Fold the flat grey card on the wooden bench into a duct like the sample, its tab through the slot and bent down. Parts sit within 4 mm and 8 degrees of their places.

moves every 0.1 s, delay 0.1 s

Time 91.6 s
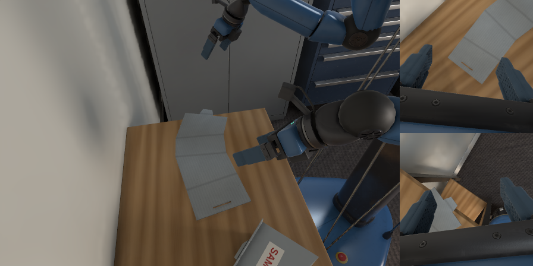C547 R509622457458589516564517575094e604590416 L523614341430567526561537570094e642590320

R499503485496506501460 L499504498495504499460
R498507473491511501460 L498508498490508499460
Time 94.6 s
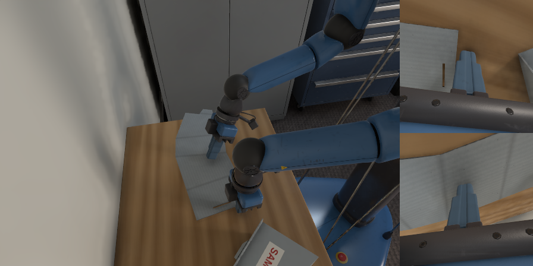C547 R501664374463587466529476407000e595590418 L519666331498600499525500403000e596578324

R500508501 L500505502
R502504501500500500500 L499502504
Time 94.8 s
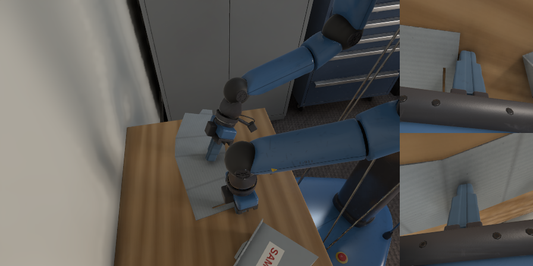C547 R500666374462586466529476407000e594590418 L519668331502600500525499403000e590575325

L498501505501500504500
L498499505502500510500
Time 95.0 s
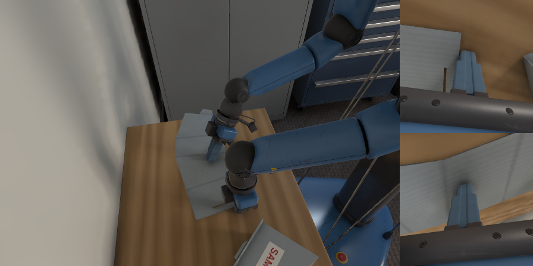C547 R500666374462586466529476407000e594590418 L519668332499600500525500403000e590575325

L499495504503499516500
L499492504504499518500
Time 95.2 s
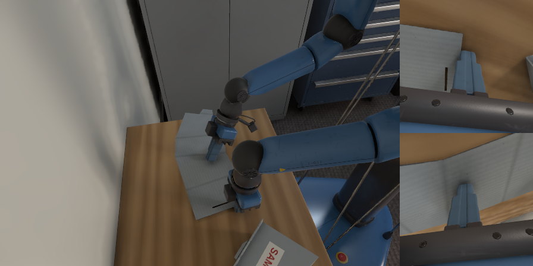C547 R500666374462586466529476407000e595590418 L519667332488599502526505403000e600580324

L498488504505499518500
L497486506507498517500
